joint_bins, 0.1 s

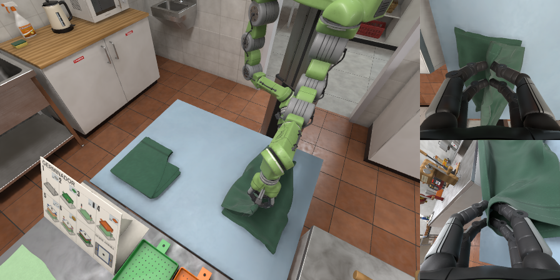R joints -87 -16 18 100 129 55 -14, 219 296 954, 48 76 -44, 36 -63 -69, 0, tips 20 -8 148, 18 6 148, -18 6 148, -18 -9 148. L joints 30 22 55 32 128 136 -142, 550 471 1019, 2 2 -100, 49 -87 0, 0, tips 19 5 146, 18 -11 145, -18 -8 145, -18 6 146. Torso joints 782. Base. Camera 881 665 1764, -32 -55 -77, -87 50 1

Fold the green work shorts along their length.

127 132 127 122 126 126 121 0 128 128 128 128 128 128 128 128 128 128 128 128 131 129 123 130 133 122 129 0 128 128 128 128 128 128 128 128 128 128 128 128 128 128 128 128
